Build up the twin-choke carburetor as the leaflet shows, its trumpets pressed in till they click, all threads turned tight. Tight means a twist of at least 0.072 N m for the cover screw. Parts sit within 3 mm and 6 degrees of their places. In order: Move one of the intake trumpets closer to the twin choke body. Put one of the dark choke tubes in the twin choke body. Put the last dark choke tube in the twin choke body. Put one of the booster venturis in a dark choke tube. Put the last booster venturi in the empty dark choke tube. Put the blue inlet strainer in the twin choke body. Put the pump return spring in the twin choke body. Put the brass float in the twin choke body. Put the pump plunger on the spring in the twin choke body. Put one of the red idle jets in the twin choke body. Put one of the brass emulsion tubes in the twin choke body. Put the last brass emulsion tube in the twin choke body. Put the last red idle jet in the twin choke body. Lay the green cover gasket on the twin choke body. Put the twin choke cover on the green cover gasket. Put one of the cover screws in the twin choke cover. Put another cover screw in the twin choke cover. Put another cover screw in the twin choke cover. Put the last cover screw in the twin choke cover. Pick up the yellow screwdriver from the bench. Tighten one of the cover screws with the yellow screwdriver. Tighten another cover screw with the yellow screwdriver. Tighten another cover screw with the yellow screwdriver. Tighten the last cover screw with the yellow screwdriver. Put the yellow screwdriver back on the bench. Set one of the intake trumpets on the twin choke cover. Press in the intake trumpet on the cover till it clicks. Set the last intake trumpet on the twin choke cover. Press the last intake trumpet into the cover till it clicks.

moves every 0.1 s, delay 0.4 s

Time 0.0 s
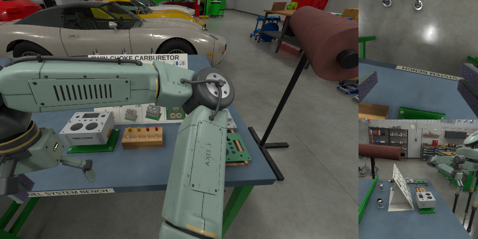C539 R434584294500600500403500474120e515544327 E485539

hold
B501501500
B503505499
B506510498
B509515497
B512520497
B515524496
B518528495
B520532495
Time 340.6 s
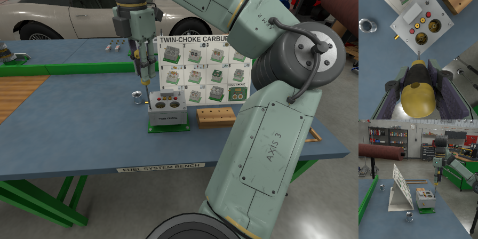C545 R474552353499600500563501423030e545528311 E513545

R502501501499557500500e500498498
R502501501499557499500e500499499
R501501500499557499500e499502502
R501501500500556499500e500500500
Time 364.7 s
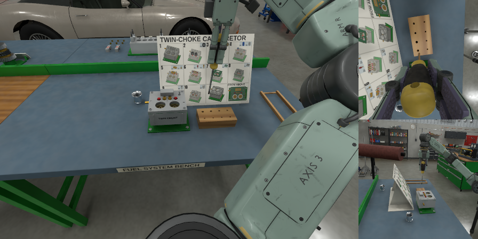C545 R530549372499600500506500400030e562531298 E513545

R500526500500469500500e511520501
R500525500500472500500e509518501
R500520500500482500500e507512499
R499514499500492500500e505504497
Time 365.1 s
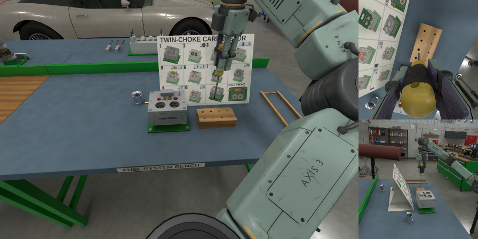C545 R533558373499600500548501412030e567538299 E513545

R499508499e503500496
R500503500
hold
hold
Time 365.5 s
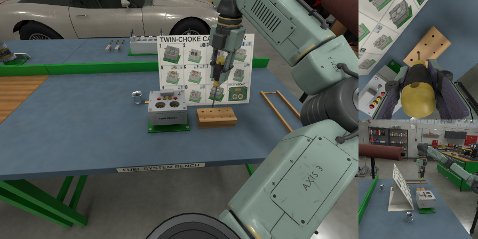C545 R533568373499600500574501433030e570543298 E513545

R499499500500500501500
R498500500
R498503500
R499506500
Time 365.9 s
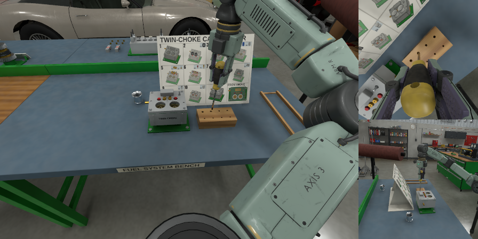C545 R533569373499600500575501434030e570543298 E513545

R500508500
R500509500
R500510500
R500510500
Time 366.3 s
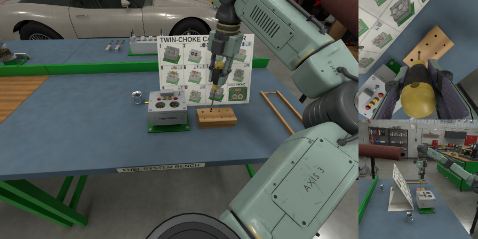C545 R533570373498600500575501434030e571544298 E513545

R500509500
R500509500e502502499
R500509500e501501500
R501507501499500500500e501502499
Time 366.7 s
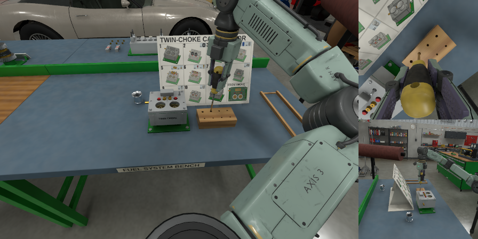C545 R533575373498600500575501434030e572547298 E513545

R503504504497500503500e498501503
R505502506495500505500e495499506
Re496498505
R501500501
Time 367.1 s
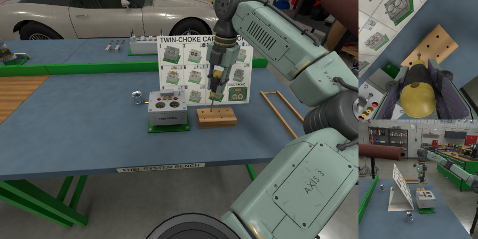C545 R533578373498600499575501434030e573548298 E513545

hold
R501500500500500500500
R501500501499500500528
R500500500
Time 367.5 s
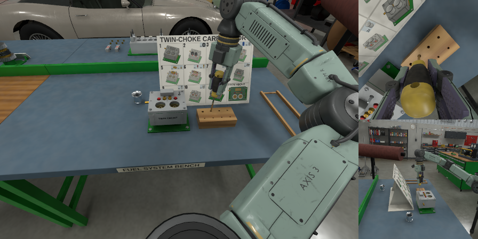C545 R534579374494600495575501434030e572547299 E513545

hold
hold
hold
hold
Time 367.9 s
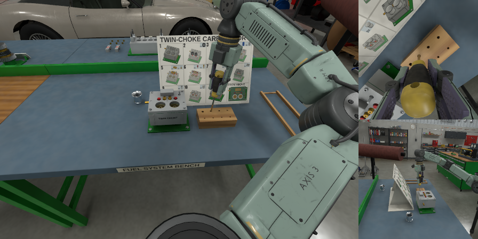C545 R534579375494600494575501434035e571547300 E513545

R500499500502500499500
R500497500509500492500
R501495500516500485500
R500494499519500482500e507481477
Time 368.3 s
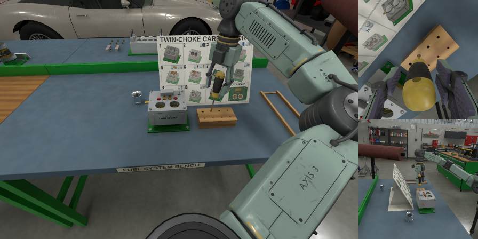C545 R534579374494600494575501434059e571547300 E513545

R500495499520500482500e506481476
R499496499520500483500e505485479
R499498498519499484500e506496486
R499498498519500484500e506503492
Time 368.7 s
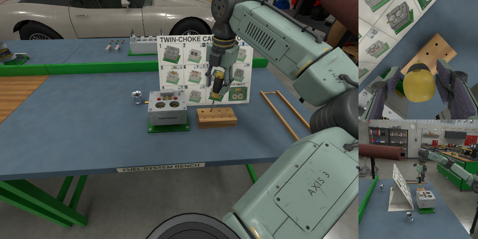C545 R534578374509599510575500434059e573545296 E513545

R498499498519500483500
R498499498519500482500e502504499
R498500498519500483500e501506503
R499501499519500484500
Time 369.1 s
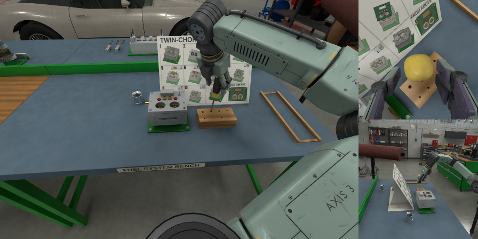C545 R534576374535584541575501434059e576540287 E513545

R499501498518500484500
R498500498512500489500
hold
hold
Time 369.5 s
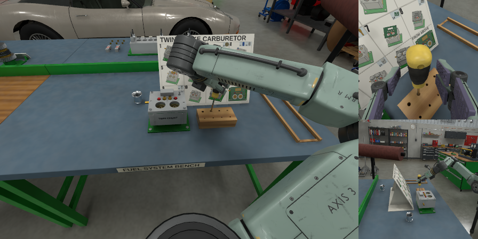C545 R533576373551562560576501435059e577541286 E513545

hold
R502500502498500502486
R504500503498500503500
R503500502498500502464
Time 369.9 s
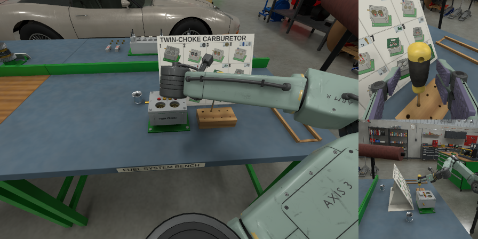C545 R533576372558545568576500435059e575538287 E513545

R501500501499500501500
hold
hold
hold
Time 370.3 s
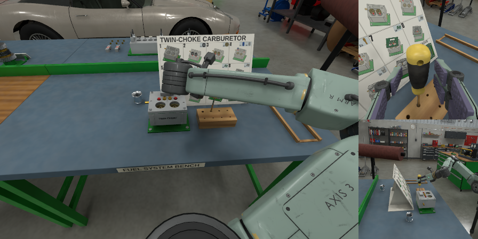C545 R534576373557549566576501435044e576539286 E513545

hold
hold
hold
hold
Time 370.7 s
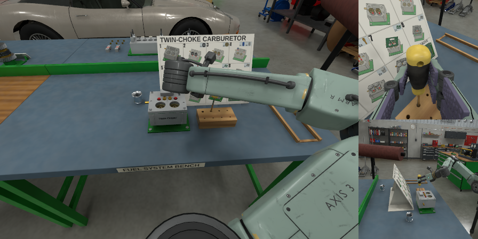C545 R534576373557549566576501435032e576539286 E513545

hold
R495500495504500496500
R491498491508500493500
R493495493506500494500
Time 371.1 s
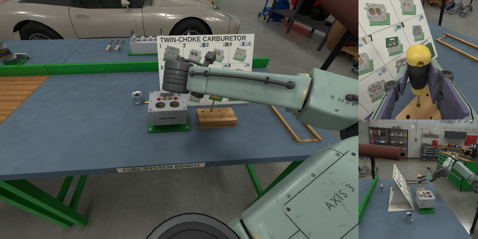C545 R534576373557549566576501435032e576539286 E513545

R497491497
R500487500e501503501
R500484500e504511503
R500482500e503507502
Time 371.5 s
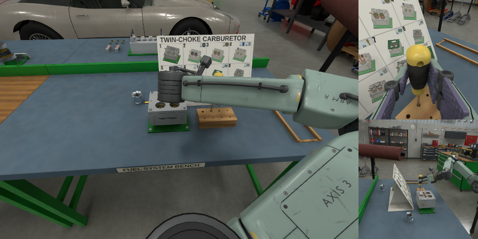C545 R531576371559541570576501435032e575538287 E513545

R501482499
R504483497
R509487493
R517489487
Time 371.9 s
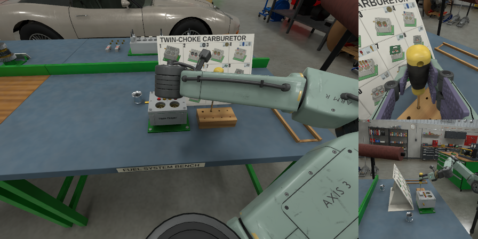C545 R531569371560540569576500435032e575539288 E513545

R522491482
R522494482
R521495483
R516496487
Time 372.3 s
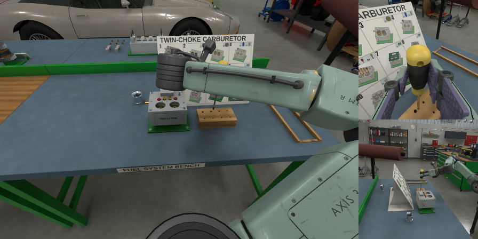C545 R535563367560540569576500435032e578539282 E513545

R512497490
R506499495
hold
hold
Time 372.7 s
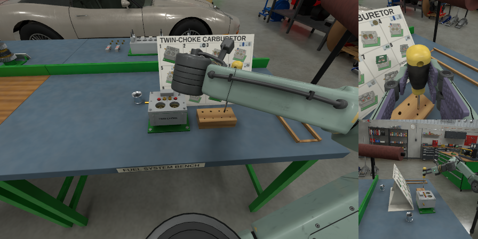C545 R543561361560540570576501435032e583541273 E513545

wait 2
B502499500
B508494500
B516488500
B525481500
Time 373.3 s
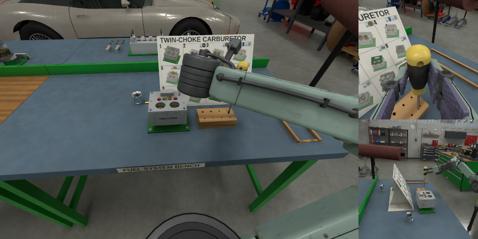C545 R545560359560540569576500435032e585542268 E513545

R501501501500500500500 B533476500
B539471501
B545467501
B549464501
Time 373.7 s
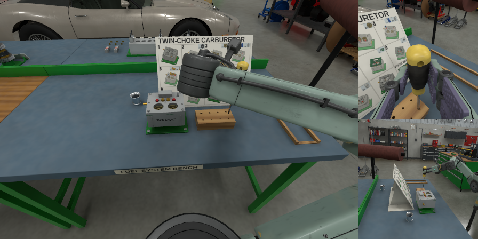C545 R545560359560540569576500435032e586542270 E513545

B553461500
B555459500
B555458500
B554459501
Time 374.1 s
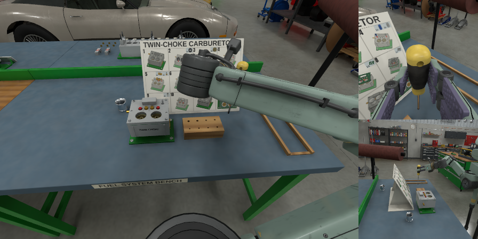C545 R545560359560540569576500435032e587542271 E513545

B552461501
B548465501
B543469500
B537473500
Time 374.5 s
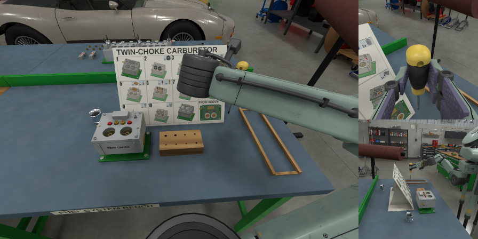C545 R545560359560540569576500435032e587542271 E513545

B529478500
B522483500
B514490500
hold
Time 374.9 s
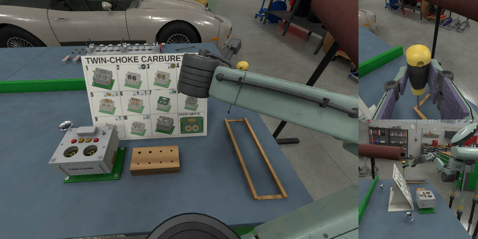C545 R545560359560540569576500435032e586542270 E513545

hold
hold
hold
hold
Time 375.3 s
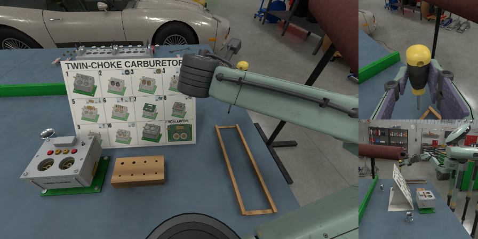C545 R545561359560540569576500435032e584542268 E513545

hold
hold
R504506503494507506500
R507511507488514512500
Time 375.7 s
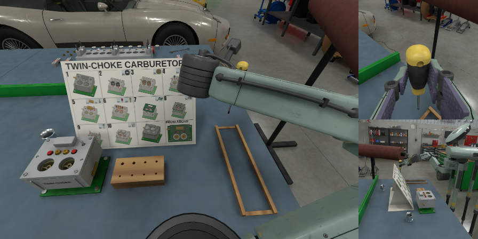C545 R545560359560540569576500435032e584542268 E513545

R507514509486518515500
R507514508487519517500e488498529
R508515508488519518500e487490519
R508514508490520518500e488493517
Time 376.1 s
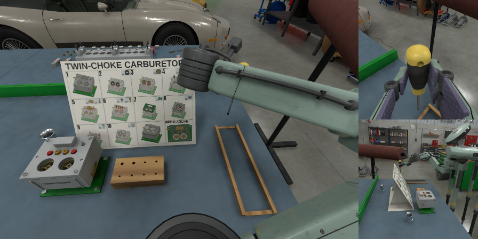C545 R547563361562551560569501427032e583541274 E513545

R506513508491521518500e491501520
R505515509493521519500e491498516
R505516510495522519500e493500513
R504515509497523519500e496509514
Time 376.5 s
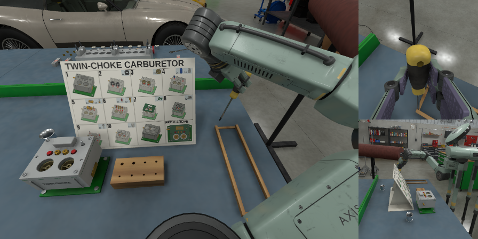C545 R550569364559575530544501410032e577539284 E513545

R503515509499524519500e499514513
R502516510500525518500e499506507
R501515509502525516500e500504504
R499516509503527516500e504511502
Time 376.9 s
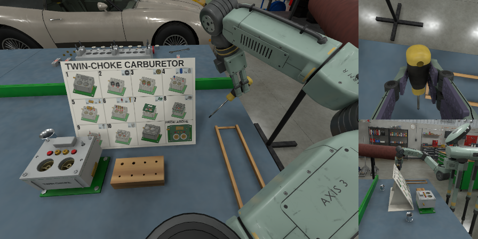C545 R552576368540591505512500401032e574541291 E513545

R499517510505528515500e508517499
R498516510506529514500e510517495
R497515509508530513500e512517492
R496516509509532512500e513516488
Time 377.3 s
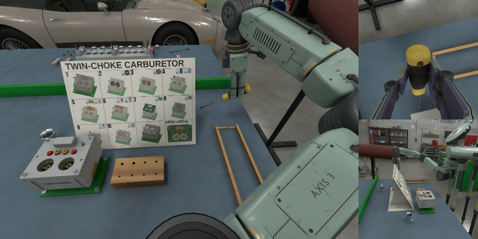C545 R552583372516599496474500404032e575545293 E513545

R496517509510532510500e514515484
R496517509510533509500e514514481
R497516508511533508500e514517482
R497516507511533506500e513519482
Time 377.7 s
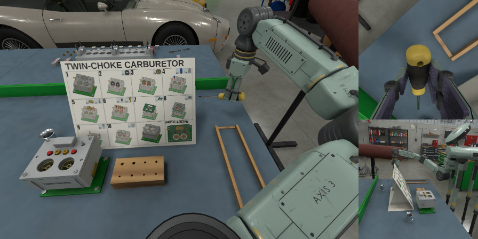C545 R551590376496600504434501425032e579552290 E513545

R498517507511533504500e510513484
R498518506510529503500e507506486
R499520504507518502500
R499522502
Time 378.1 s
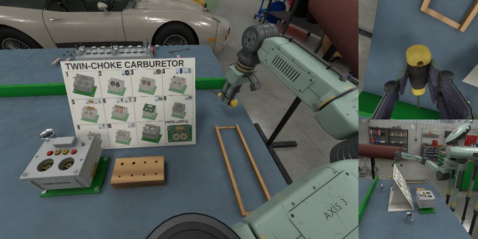C545 R550596380491597521409500459032e584557285 E513545

R500521501500501500500
R500516500
R500509499
R500505499
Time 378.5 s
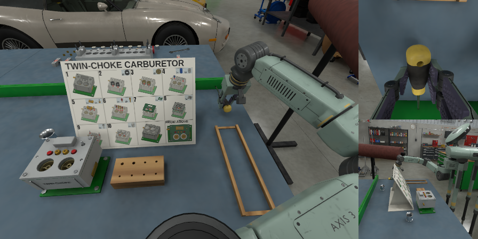C545 R549604382497594535400500492032e587561280 E513545

R501503500
hold
R500500500
hold
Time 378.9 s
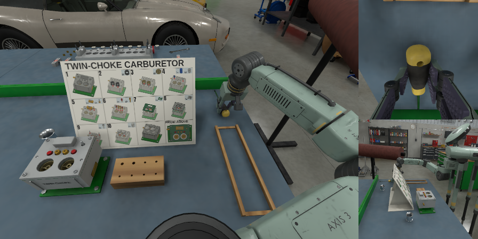C545 R549610382497594534400500492032e588565279 E513545

hold
hold
R500500500500500500513
hold
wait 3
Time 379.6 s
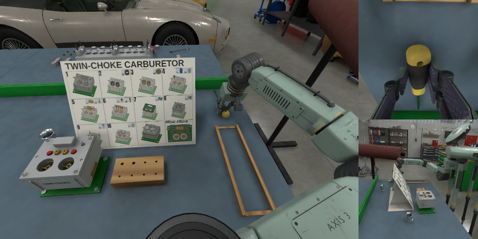C545 R549611382497594534400500492032e588565280 E513545

hold
R500495500
R500486500
R498479504498504500513e493483510
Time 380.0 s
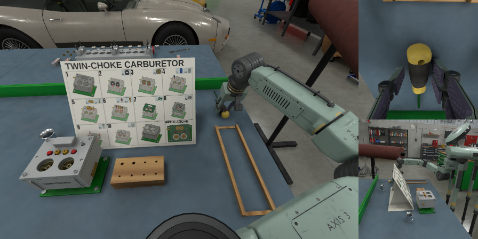C545 R549611382497594534400500492045e588565280 E513545

R494474509493512500500e485474523
R489475514489520501500e476471536
R485478517485527502500
R481483518484531503500
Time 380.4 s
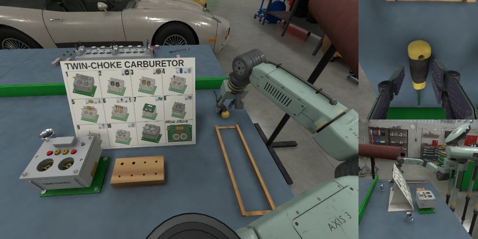C545 R549606383498594533400500494046e587562281 E513545

R477486519484532505500
R475489519484531507500
R475492517486530509500e461498539
R473493517487531510500
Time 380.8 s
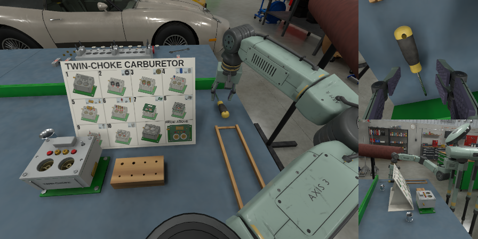C545 R543597389503599513405499530058e574552299 E513545

R472494515489531512500
R470497513490531513500
R470499511491531514500
R468501509493531516500e502511502
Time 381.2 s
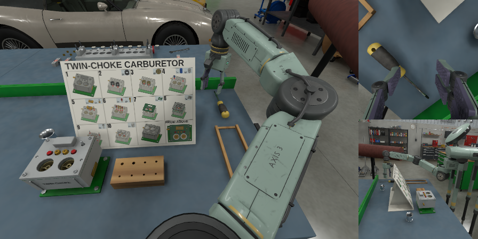C545 R533593396494600493425500566058e561551312 E513545

R467503507496531517500
R467503506498530516500
R467504504499528515500
R467505502500520512500e522512486
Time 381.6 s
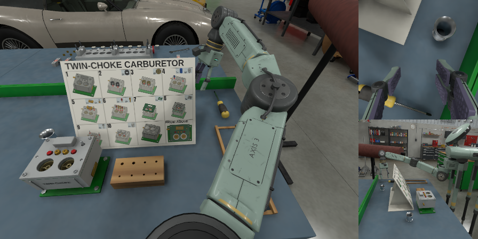C545 R518592401465593488467500594058e550556322 E513545

R467505501500509506500
R470505501
R477505501
R487503501
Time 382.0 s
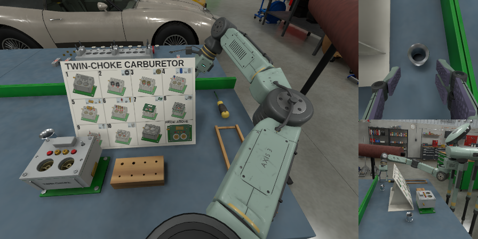C545 R504593403445583503505500600058e560562316 E513545

R494501500501500500500
hold
hold
R502504499
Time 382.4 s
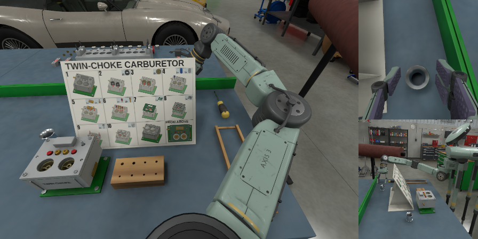C545 R494595404444583504507501600058e558563318 E513545

R502508498
R502512498
R501514499
R501513500
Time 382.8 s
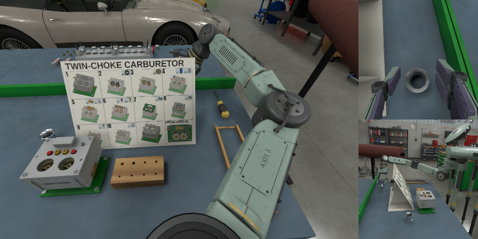C545 R494595404444583504508500600058e559563318 E513545

R500509500e501503500
R500504500e501500499
Re500498500
hold
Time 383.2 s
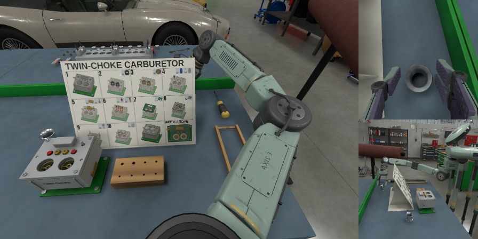C545 R494601403444583504508500600058e560566317 E513545

R500500500500500500481
hold
hold
hold
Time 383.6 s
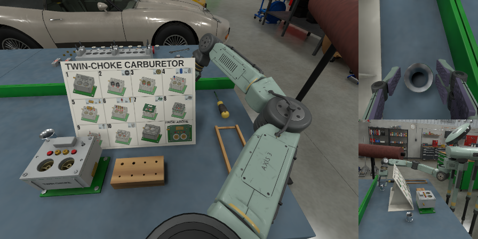C545 R494602403444583504508500600058e561566317 E513545

hold
hold
hold
R500500500500500500490
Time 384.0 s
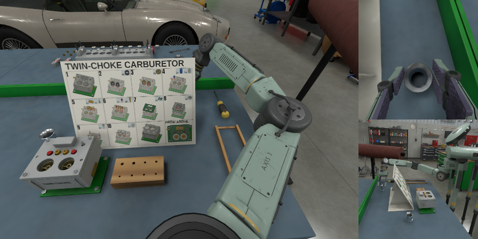C545 R494602403444583504508500600046e561566317 E513545

hold
hold
hold
hold
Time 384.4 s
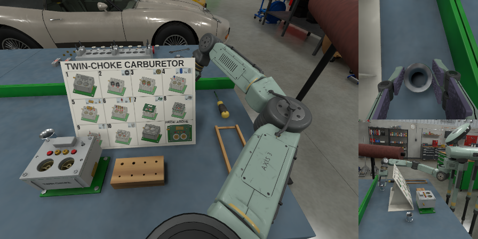C545 R494602403444583504508500600045e561566317 E513545

R505494500
R512488500
R525485500
R537485500
